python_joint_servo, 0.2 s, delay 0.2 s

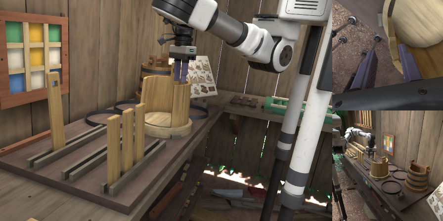R joints -53 106 79 137 69 88 -134, 532 -89 256, -4 5 -100, 76 -65 -6, 33. Torso joints 689. Base. Camera 277 889 430, 28 -92 -29, -94 -32 10
arm.servo_j([-0.932, 1.853, 1.375, 2.394, 1.206, 1.544, -2.343])
arm.gripper.move(0.033)
torso.move(0.689)
base.move(0.000, 0.000, 0.000)

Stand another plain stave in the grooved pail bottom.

arm.servo_j([-1.223, 1.812, 1.315, 2.396, 1.191, 1.612, -2.260])
